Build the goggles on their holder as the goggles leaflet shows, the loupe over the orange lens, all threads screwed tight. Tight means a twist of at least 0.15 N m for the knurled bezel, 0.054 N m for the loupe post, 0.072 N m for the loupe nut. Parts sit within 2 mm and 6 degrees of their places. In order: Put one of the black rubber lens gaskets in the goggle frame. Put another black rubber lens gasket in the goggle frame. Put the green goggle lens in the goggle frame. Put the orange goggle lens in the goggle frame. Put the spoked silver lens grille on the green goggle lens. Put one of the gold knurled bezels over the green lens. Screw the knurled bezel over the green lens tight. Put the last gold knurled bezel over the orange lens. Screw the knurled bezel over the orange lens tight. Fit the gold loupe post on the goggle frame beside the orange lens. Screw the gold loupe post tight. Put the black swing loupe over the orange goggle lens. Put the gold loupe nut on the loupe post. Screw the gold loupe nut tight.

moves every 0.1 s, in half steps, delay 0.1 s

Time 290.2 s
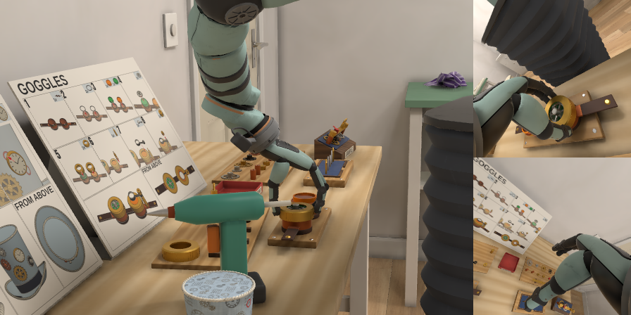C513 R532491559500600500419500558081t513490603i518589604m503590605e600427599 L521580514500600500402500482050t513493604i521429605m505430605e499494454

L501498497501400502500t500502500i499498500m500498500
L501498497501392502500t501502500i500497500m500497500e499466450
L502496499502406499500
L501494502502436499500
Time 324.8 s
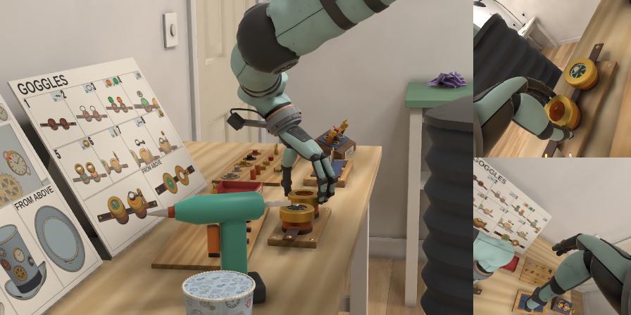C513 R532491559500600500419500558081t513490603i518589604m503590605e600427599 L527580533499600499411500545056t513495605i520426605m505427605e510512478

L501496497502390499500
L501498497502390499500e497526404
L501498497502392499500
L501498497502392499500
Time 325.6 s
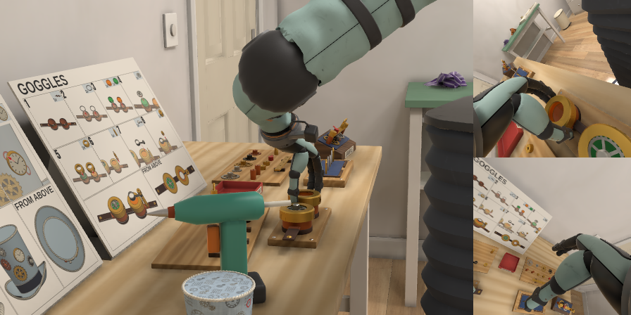C513 R532491559500600500419500558081t513490603i518589604m503590605e600427599 L526580532500600498464498407057t513496605i520426605m505426605e513520441

L504494501504438501500t500495500i500505500m501505500
Li500506500m500505500
L503498501t499500500m500501500
L503498501500510500500t500496500i500501500m500502499
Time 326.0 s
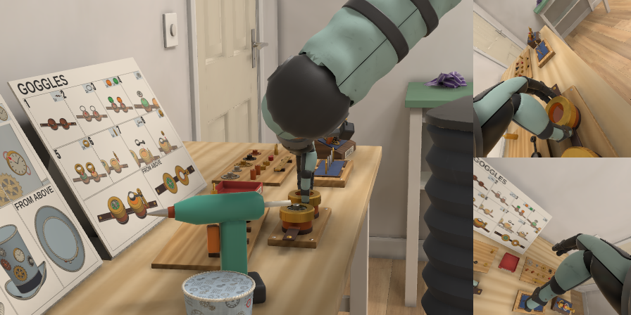C513 R532491559500600500419500558081t513490603i518589604m503590605e600427599 L526580533500600500490500401051t513493605i520430605m505430606e519525438

L502500499498548501500t500490500i500503500m500504499
L502500499498588501500t501485499i499504500m500505499e449450545
L500498500500604500500t500487499i499505500
L501498502502608499500t500487499i499506500m500507500
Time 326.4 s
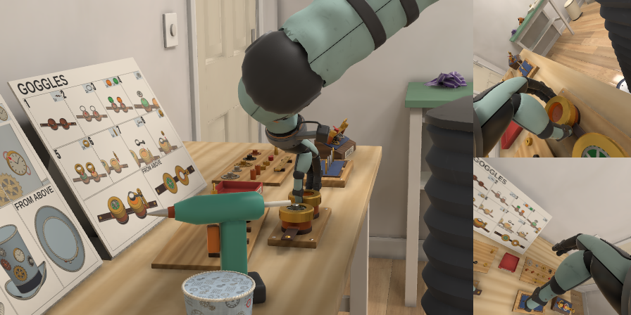C513 R532491559500600500419500558081t513490603i518589604m503590605e599427599 L526580532499600499447499415049t514492605i520430605m505430605e512519442

L501498502499608498500i500507500
L503498501497608499500m500507499
L503498501498610501500t499487499
L503498501500610500500
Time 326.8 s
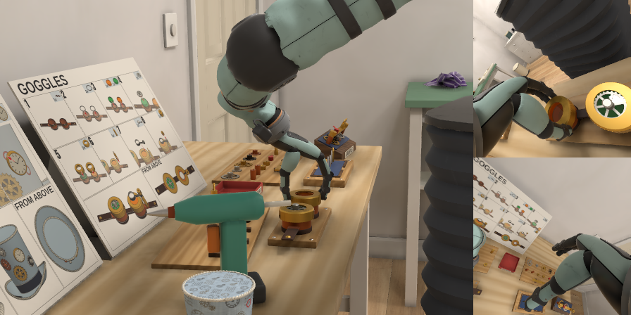C513 R532491559500600500419500558081t513490603i518589604m503590605e600427599 L526580532500600500400500491048t514492605i520431606m505430605e508514465

L503498501500608500500
L504498501498608501500
L504498501499608503500
L503498501499610503500
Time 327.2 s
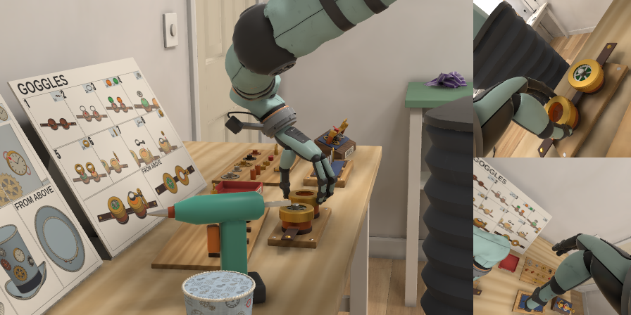C513 R532491559500600500419500558081t513490603i518589604m503590605e600427599 L526580532501600501419500559048t514492605i521431606m506430605e510512479

L503498501499610503500
L503498501498602501500t499490499i499505499m500505499
L504496501498564501500t500497500i500502500m500502500
L504496501501524502500t500501500i500499500m500499500
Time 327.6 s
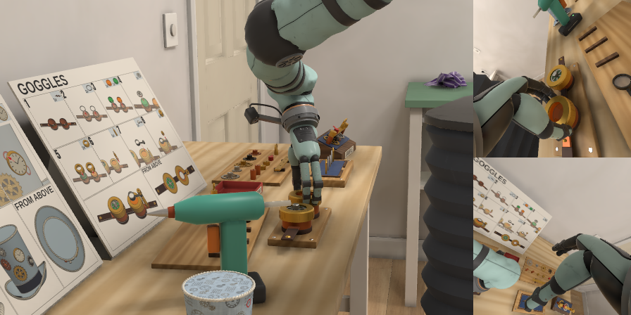C513 R532491559500600500419500558081t513490603i518589604m503590605e600427599 L526580533501600500482500598049t514492605i520430605m506430605e514510490

L503496501501506502500t500501500
Lt499502500i500499500m500499500
Lt499503500i500498500m500498500
Li500498500m500498500
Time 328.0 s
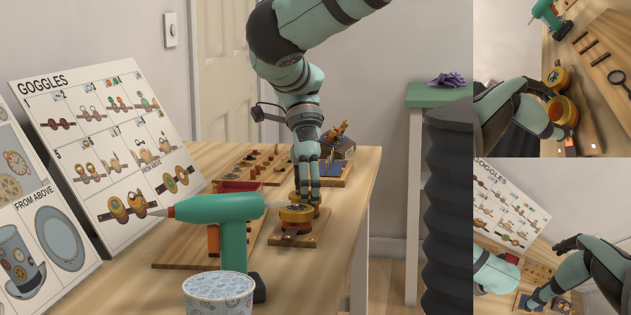C513 R532491559500600500419500558081t513490603i518589604m503590605e600427599 L526580533500600500487500599054t514494605i521428606m506428605e514510491

L502498499500494500500t500501500
L501498497500454500500i500499500m500499500
L501498497500412500500t499500500
L502496499502394499500i499499500
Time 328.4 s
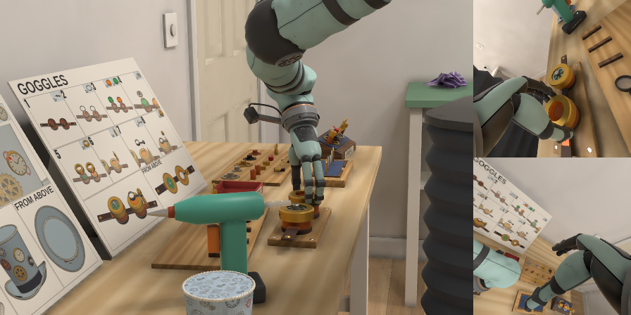C513 R532491559500600500419500558081t513490603i518589604m503590605e600427599 L526580533500600500454500589056t514496605i521426606m506426605e513510489

L501496497502392499500
L501498496500392500500
L501498497500390500500
L502498499502390499500
